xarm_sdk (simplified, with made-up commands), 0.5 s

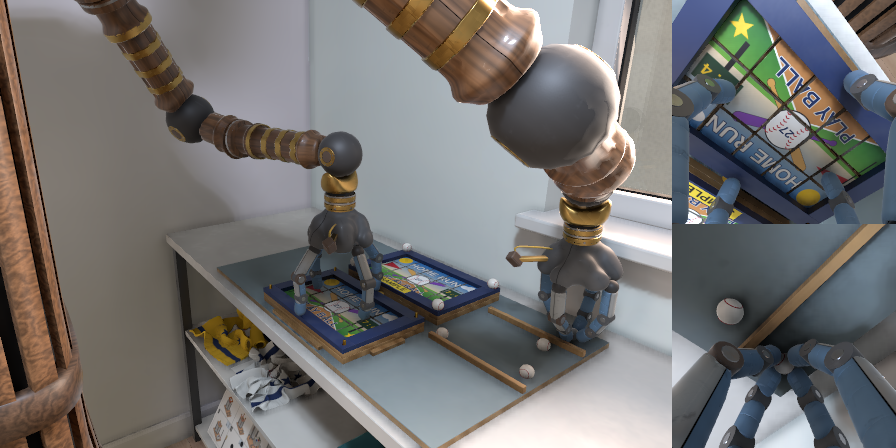R 765 -323 34, 12 0 -99, 99 0 12, 17, tips 0 -18 180, 19 0 180, 0 19 180, -18 0 181. L 462 -2 58, 0 0 -100, -100 0 0, 162, tips 0 91 180, 78 0 181, 0 -90 180, -79 0 182. Base. Camera -50 -713 488, 55 78 -31, 82 -58 0
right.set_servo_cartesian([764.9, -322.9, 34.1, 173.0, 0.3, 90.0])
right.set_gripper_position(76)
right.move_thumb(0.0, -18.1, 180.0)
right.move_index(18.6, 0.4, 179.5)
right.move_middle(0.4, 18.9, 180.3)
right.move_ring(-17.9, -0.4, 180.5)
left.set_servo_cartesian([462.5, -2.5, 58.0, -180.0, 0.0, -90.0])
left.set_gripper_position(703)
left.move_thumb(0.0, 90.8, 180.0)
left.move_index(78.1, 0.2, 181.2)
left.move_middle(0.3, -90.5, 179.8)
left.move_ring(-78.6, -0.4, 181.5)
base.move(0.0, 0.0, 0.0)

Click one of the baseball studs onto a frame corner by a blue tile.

right.set_servo_cartesian([764.8, -322.8, 33.2, 173.1, 0.2, 90.0])
right.set_gripper_position(0)
right.move_thumb(0.0, -5.9, 172.7)
right.move_index(3.1, -0.5, 170.3)
right.move_middle(-0.5, 1.1, 169.9)
right.move_ring(0.1, 0.4, 169.3)
left.set_servo_cartesian([462.3, -2.3, 57.2, -180.0, 0.1, -90.0])
left.set_gripper_position(780)
left.move_thumb(0.0, 98.6, 179.3)
left.move_index(98.5, 0.2, 179.4)
left.move_middle(0.3, -98.6, 179.4)
left.move_ring(-98.0, -0.3, 178.8)
base.move(0.1, 0.1, 0.0)
